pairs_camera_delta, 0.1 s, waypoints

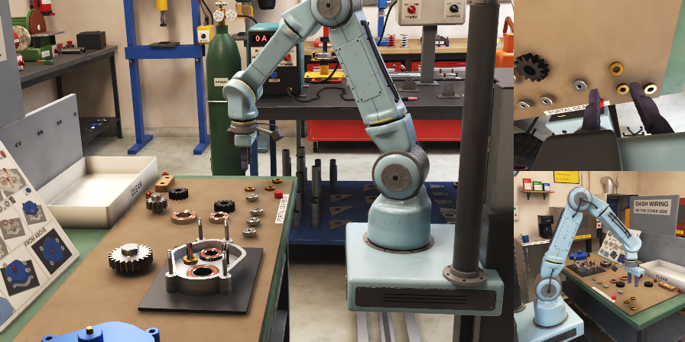R -31 -17 1638, 3 95 30, 14 -30 94, 40. Base. Camera 563, -3 -95 -30

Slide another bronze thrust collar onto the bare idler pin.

position x=+3 y=+8 z=+16 rotation rx=-0.2 ry=+3.0 rz=+1.1 | base forward=+0 left=+1 turn_left=+0.0
